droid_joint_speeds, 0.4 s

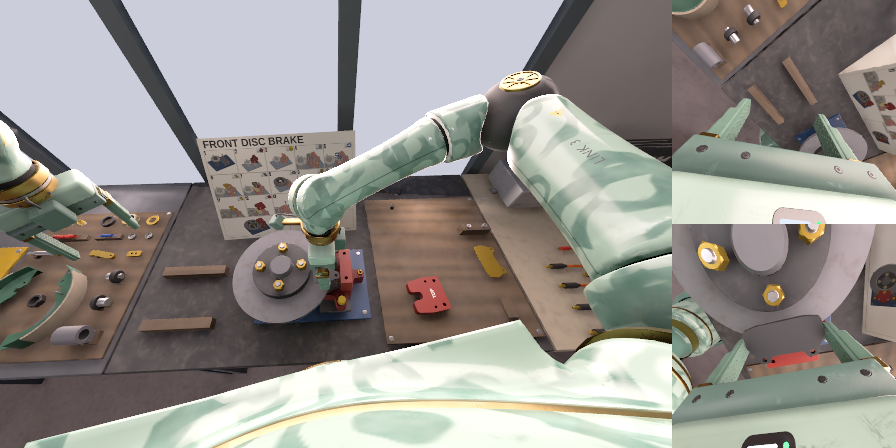R joints 95 17 -113 111 107 -82 39, 350 -37 130, -2 -1 -100, 99 -17 -2, 103. L joints 88 69 -83 107 125 -113 107, 430 368 245, 0 0 -100, 53 -85 0, 89. Torso joints 402. Base. Head -12 54. Camera 117 -15 601, 57 -12 -81, -21 -98 0

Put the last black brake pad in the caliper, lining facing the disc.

[-0.07, -0.02, -0.03, -0.04, -0.09, 0.03, 0.00, 0.15, 0.00, 0.00, 0.00, 0.00, 0.00, 0.00, 0.00, 0.19, 0.000, 0.000, 0.000, 0.000, 0.00, 0.00]
